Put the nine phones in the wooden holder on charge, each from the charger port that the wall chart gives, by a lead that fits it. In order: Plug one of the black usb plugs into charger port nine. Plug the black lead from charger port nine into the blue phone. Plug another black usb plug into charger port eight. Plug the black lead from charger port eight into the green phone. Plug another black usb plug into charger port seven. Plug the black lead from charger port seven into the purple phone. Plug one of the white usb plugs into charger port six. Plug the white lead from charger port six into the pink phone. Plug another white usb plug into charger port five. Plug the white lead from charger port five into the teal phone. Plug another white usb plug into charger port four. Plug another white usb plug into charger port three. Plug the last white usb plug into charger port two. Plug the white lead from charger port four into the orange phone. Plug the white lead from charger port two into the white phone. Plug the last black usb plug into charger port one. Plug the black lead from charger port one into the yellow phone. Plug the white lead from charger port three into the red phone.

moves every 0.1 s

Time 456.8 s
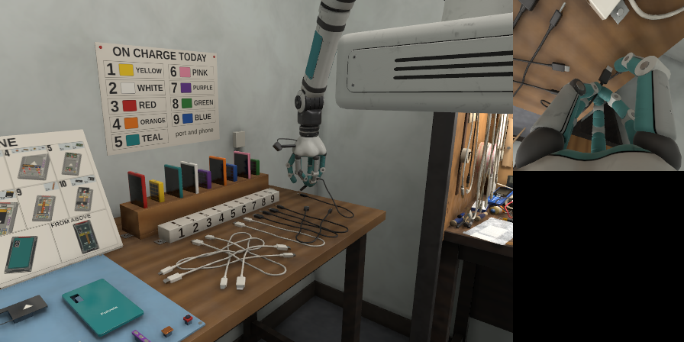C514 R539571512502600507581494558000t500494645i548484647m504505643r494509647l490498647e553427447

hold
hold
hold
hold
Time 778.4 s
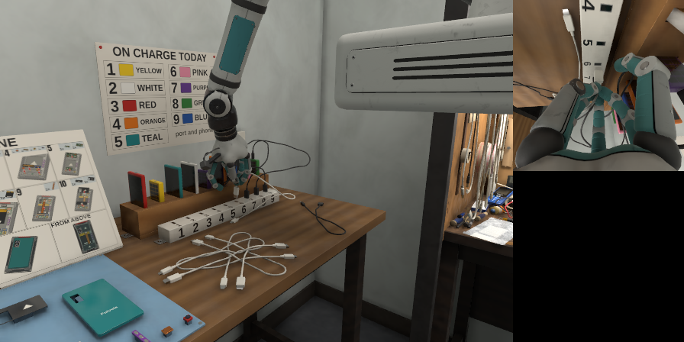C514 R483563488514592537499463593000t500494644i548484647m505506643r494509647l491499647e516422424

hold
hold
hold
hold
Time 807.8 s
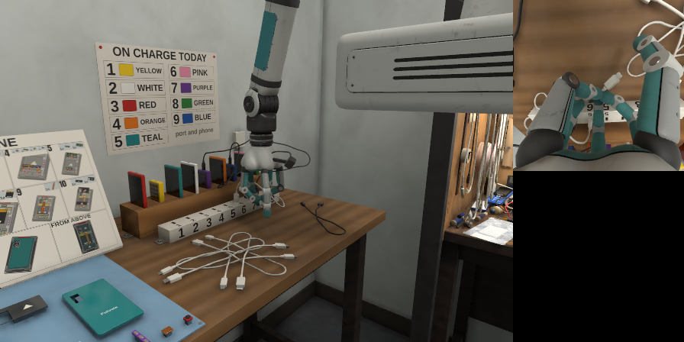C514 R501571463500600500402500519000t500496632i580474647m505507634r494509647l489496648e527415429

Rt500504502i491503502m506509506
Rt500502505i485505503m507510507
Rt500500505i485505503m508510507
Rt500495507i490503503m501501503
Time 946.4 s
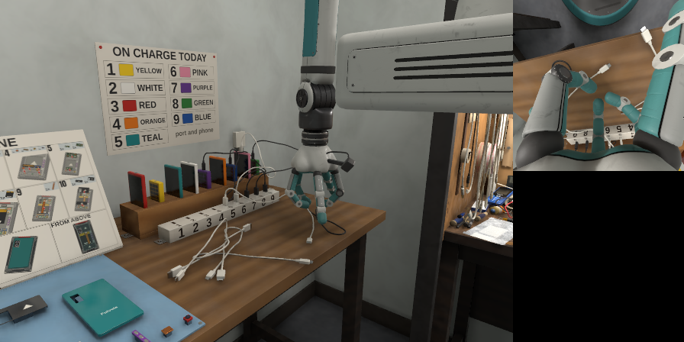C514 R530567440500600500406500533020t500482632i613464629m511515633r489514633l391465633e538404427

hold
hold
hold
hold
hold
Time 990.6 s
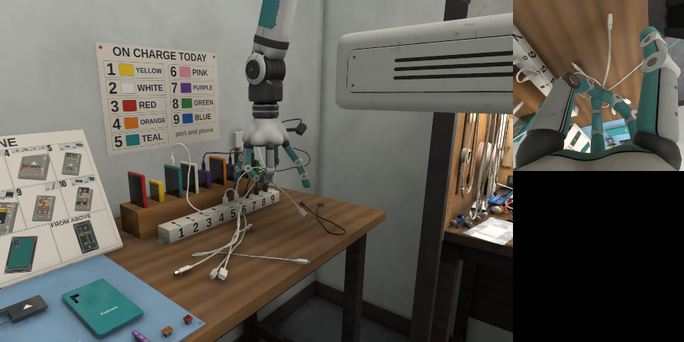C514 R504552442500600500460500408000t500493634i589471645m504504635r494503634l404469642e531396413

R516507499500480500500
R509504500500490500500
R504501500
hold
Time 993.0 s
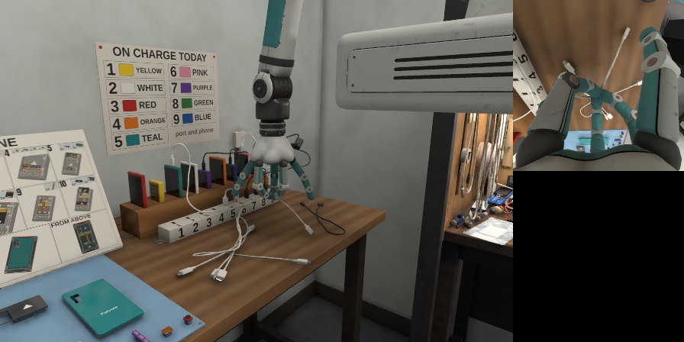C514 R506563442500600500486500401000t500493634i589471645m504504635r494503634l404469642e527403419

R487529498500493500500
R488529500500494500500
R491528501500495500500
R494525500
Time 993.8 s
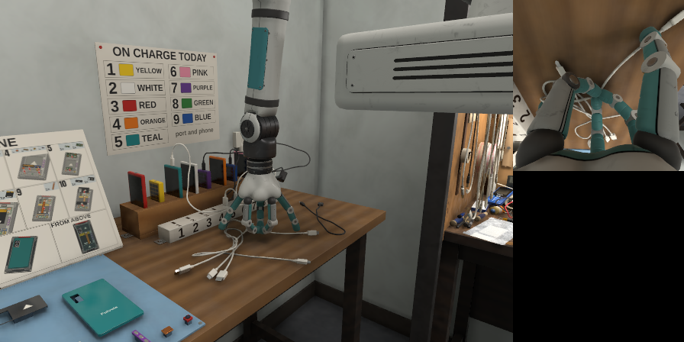C514 R499583442500600500496500400000t500493634i589471645m504504635r494503634l404469642e517422424

hold
R501499500
hold
hold
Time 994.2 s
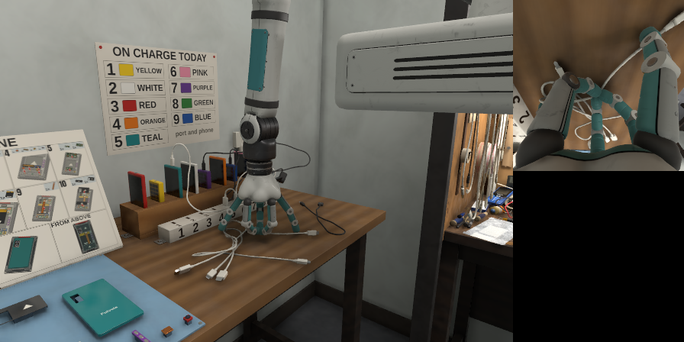C514 R499584442500600500496500400000t500493634i589471645m504504635r494503634l404469642e517422424

hold
hold
R500499500
hold
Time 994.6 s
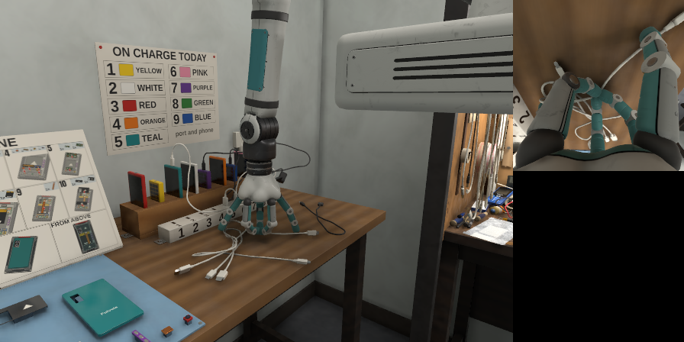C514 R499584442500600500496500400000t500493634i589471645m504504635r494503634l404469642e517422424

hold
hold
hold
hold
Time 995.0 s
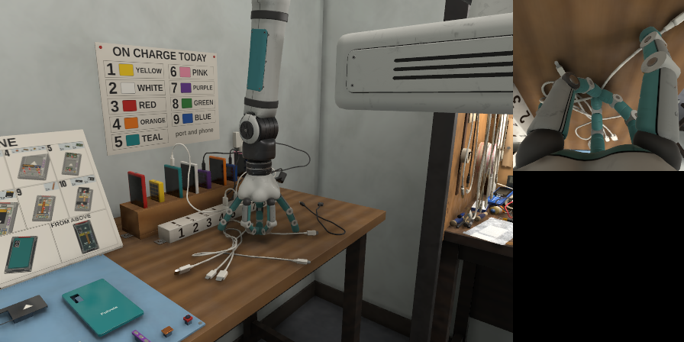C514 R499584442500600500496500400000t500493634i589471645m504504635r494503634l404469642e516422424

hold
Rt500516485i502499499m490488487r511490487l499500499
Rt500505491i511496493m497497493r505498493l492497494
Rt500493497i513496492m504507497r497509500l487496490
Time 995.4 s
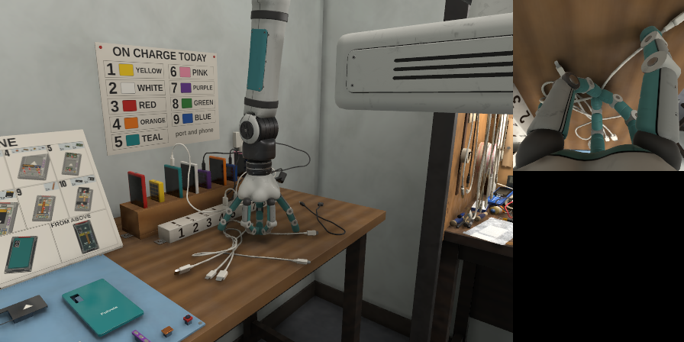C514 R499584442500600500496500400000t500493634i591470644m504505635r494503634l403469642e516422424

Rt500489499i521493486m507510499r494513501
Rt500489500m507511500r495513500l489496491
Ri511496491m504507500r497508499
Rt500498500m501503500r499502499
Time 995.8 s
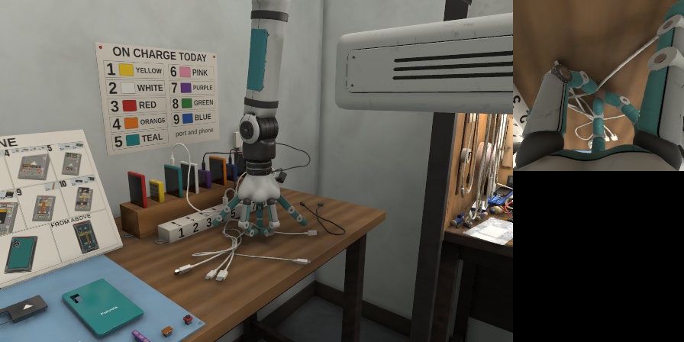C514 R499584442500600500496500400019t500482632i610464631m510514633r489514633l390464632e516422424

Ri503499497
Rm500499500
Rm500499500
hold
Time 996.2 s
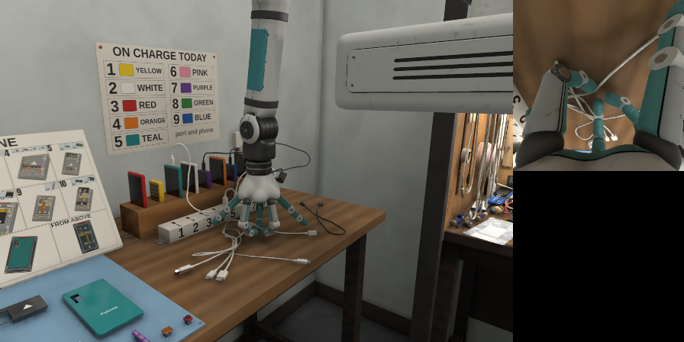C514 R499584442500600500496500400021t500482632i611464630m511515632r489515633l388463630e516422424

hold
R501490500
R501479500
R501466500
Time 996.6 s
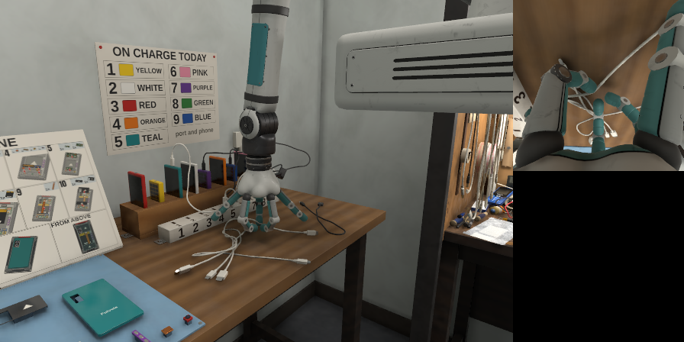C514 R499579442500600500496500400021t500482632i612463630m511515632r489515633l388463630e518418423

R502457499
R501453500
R501456500
R501473500
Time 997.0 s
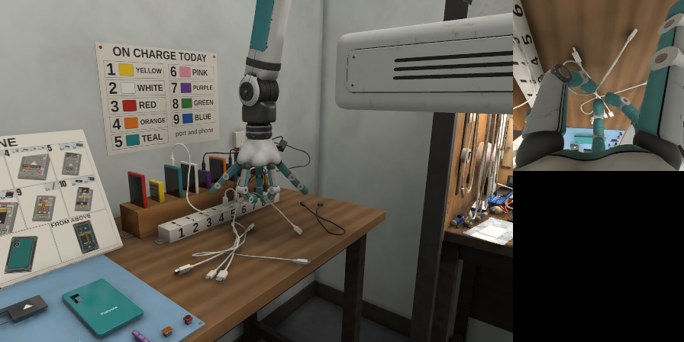C514 R499561442499600501496501400021t500482632i612463630m511514632r489515633l388463630e525403416

R501490500
hold
hold
hold
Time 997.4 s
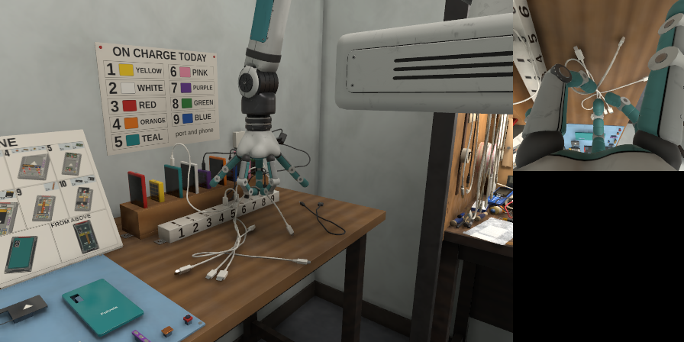C514 R499559442500600500496500400021t500482632i612463630m511514632r489515633l388463630e526401415

hold
hold
hold
hold
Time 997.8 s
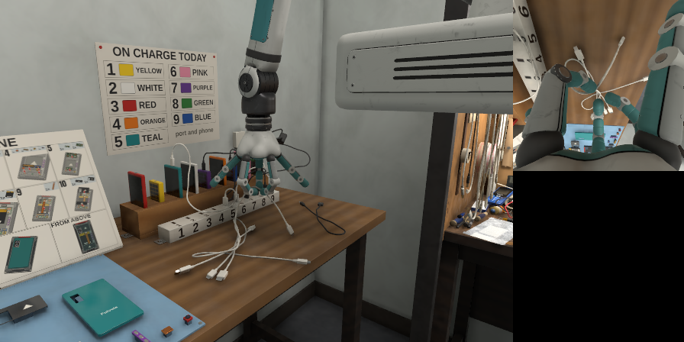C514 R499559442500600500496500400021t500482632i612463630m511514632r489515633l388463630e526401415

hold
hold
hold
hold
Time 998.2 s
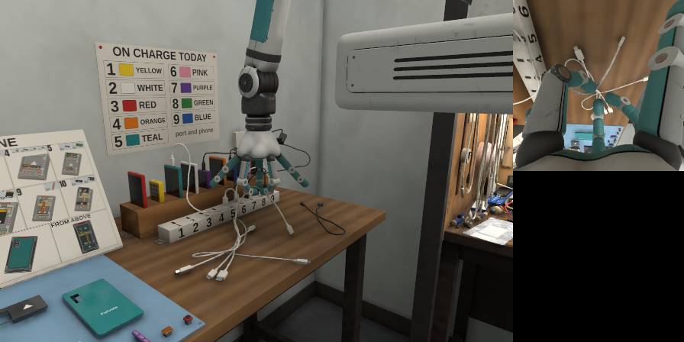C514 R499559442500600500496500400021t500482632i612463630m511514632r489515633l388463630e526401415

hold
hold
hold
hold
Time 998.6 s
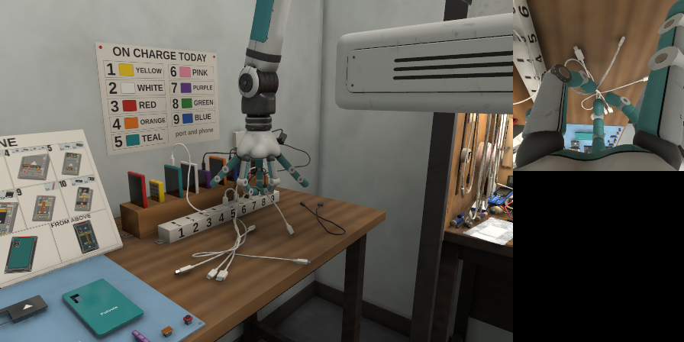C514 R499559442500600500496500400021t500482632i612463630m511514632r489515633l388463630e526401415

hold
hold
hold
hold
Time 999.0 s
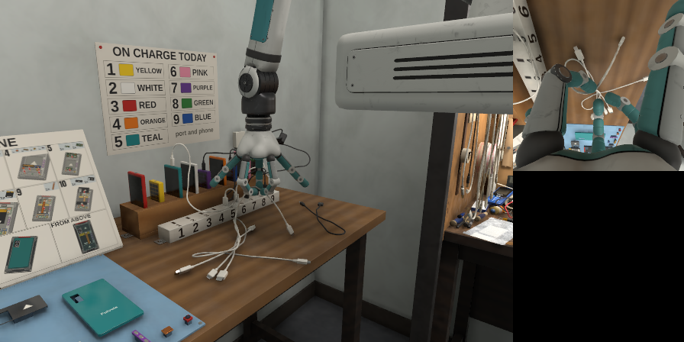C514 R499559442500600500496500400021t500482632i612463630m511514632r489515633l388463630e526401415

R501514500t500497500m502503500r498502500
R501528500t500493500m504506500r496505500
R501535500t500490500m506509500r494508500
R501533500t500489501m507510501r493510501
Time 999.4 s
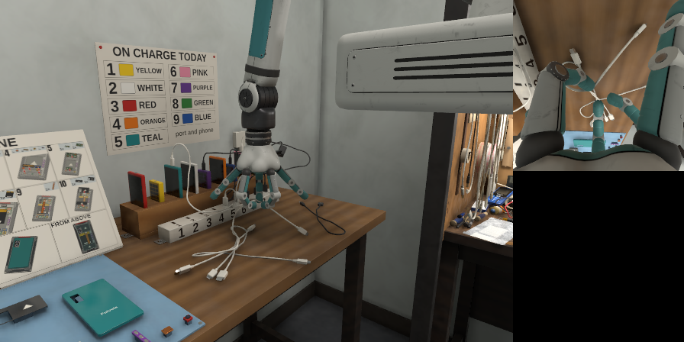C514 R499569442500600500496500400032t500476632i612463630m514519632r486519633l388463630e522409419

R502529502t500489505m507510505r493510505
R502523503t500489508m507510508r493510508
R502515504t500492507
R501508505
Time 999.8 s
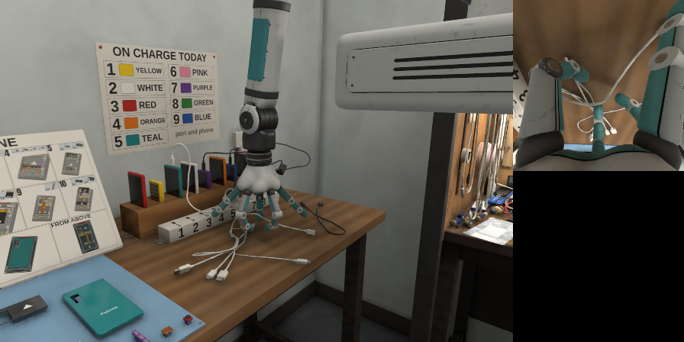C514 R499579443500600500496500400059t500462639i612463630m522530639r478530639l388463630e518418423

R501503503t500497503
Rt500499501
Rt500500499
hold
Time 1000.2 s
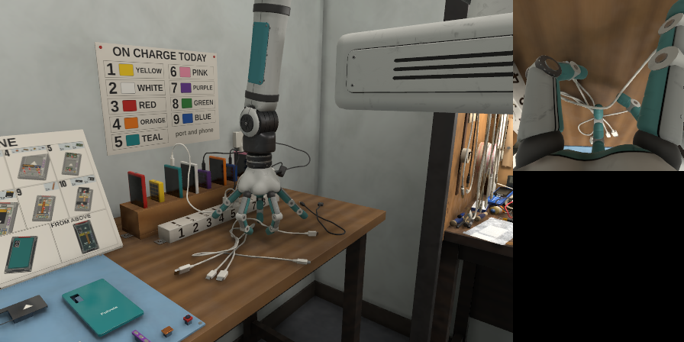C514 R499580444500600500496500400062t500461641i612463630m523532640r477531641l388463630e518419424

Rt500500499
hold
hold
R501487500
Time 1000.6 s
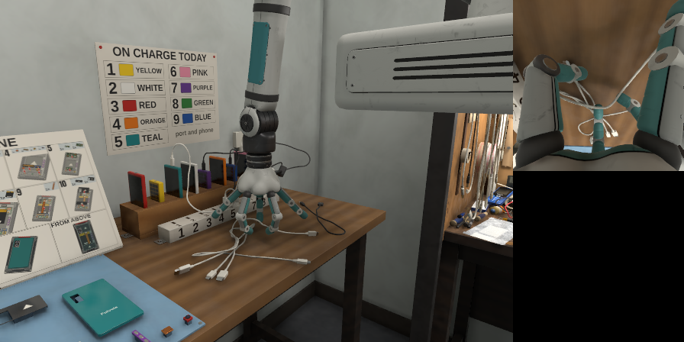C514 R499580444500600500496500400062t500461640i612463630m523532640r477531641l388463630e518419424

R501474500
R501465500
R502461500
R501459500
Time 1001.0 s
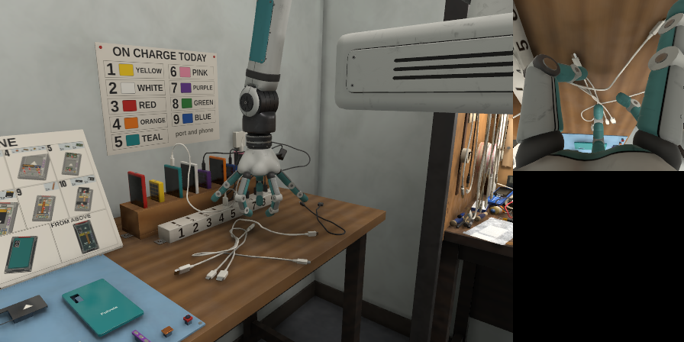C514 R499567444500600501496501400062t500461640i612463630m523532640r477531641l388463630e523408419

R501461500
R501476500
hold
R501499500
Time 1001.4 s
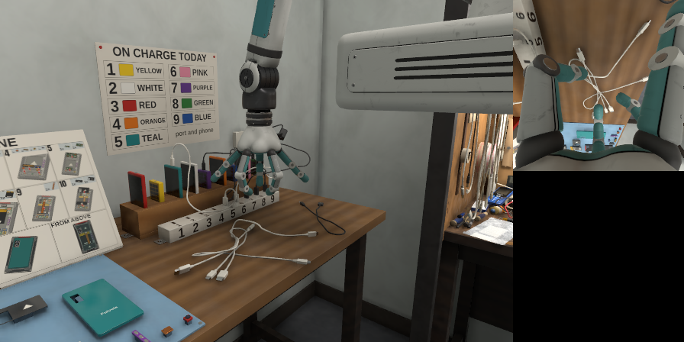C514 R499556444500600501496501400062t500461640i612463630m523532640r477531641l388463630e527400415

hold
hold
hold
hold
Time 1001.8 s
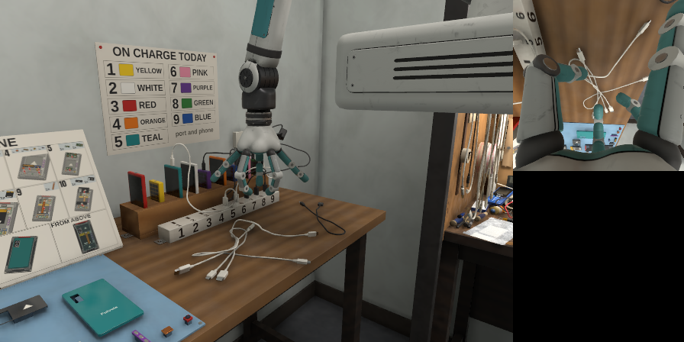C514 R499556444500600500496500400062t500461640i612463630m523532640r477531641l388463630e527400415

R501479500t500503498i501500499m499498498r501499498
R501457500499501499500t500506494m497495494r503496494
R501443499t500509492m495493492r505493492
R501442498500502500500t500510494m494491494r506491494
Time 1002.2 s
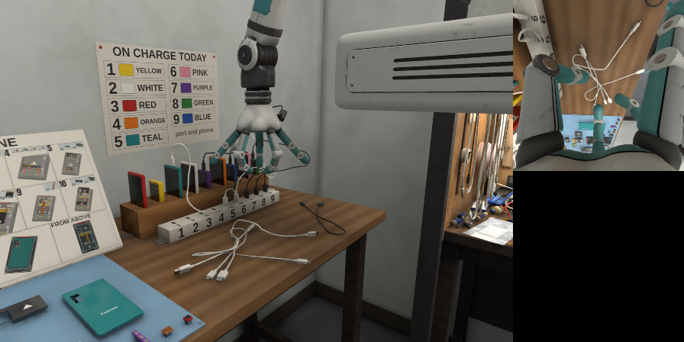C514 R499541444500600500495500400052t500466635i611464631m520527635r480528636l388463630e534390407

R499451497501511501500t500508497m493491497r507491497
R497463495502522502500m494491499r506492499
R491474490501528503500t500503500m497496500r503496500
R486481484501529503500t500503500m497496500r503496500
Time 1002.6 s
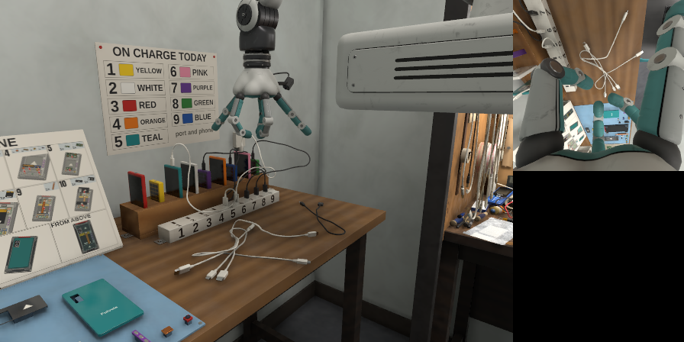C514 R497524441498600502468502405032t500474632i611464631m513518633r486519633l388463630e543381397

R483489479500528502500t500504500m497497500r503496500
R481494477499527502500t500505500
R481497477498527501500t500505500
R480498477498528501500t500501499m499499499r501498499
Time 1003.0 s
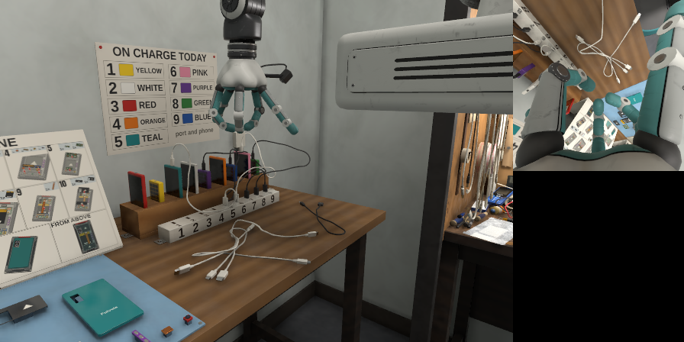C514 R488521432497600503433500426023t500479633i611464631m511515633r489515633l388463630e542380391

R480499477498528501500t500504497i500500499m497495497r503495497l502501502
R480499477498528501500t500499500i502499498m500499500r500499500l499500500
R480499476498528502500t500503499i501500499m499498499r502498499l501501501
R481499476498528502500t500505498i499500501m498497498r503497498l503501503
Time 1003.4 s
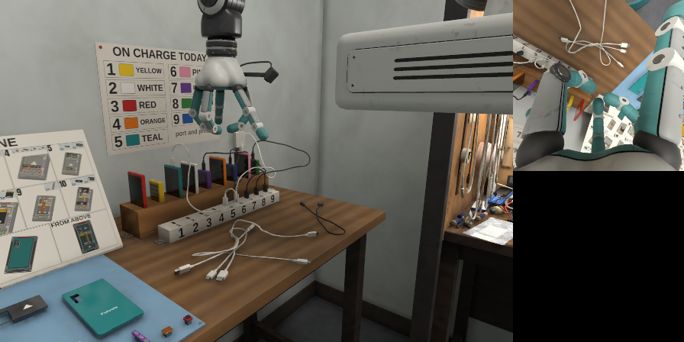C514 R479521422497600502409498460018t500481631i610464632m509513631r490513632l388463630e538380388

R481499477498528501500t500501501i503499497m501502501r499502501l499500499
R480500477498528501500
R480501477499528501500m502503502
R481502477499528501500i504499496
